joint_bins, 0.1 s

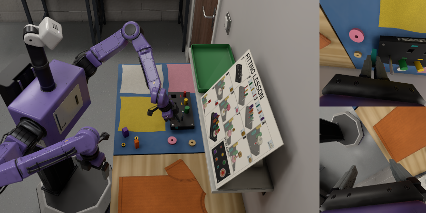R joints 152 58 52 120 88 111 -74, 390 -230 251, -1 0 -100, 100 0 -1, 94. L joints 133 41 34 111 -83 -58 99, 567 253 81, 46 13 -88, -28 96 -1, 13. Torso joints 655. Base. Camera 851 -734 1367, -24 62 -75, 93 38 2

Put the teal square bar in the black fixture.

128 128 128 128 128 128 128 255 136 136 120 135 125 126 130 0 128 128 128 128
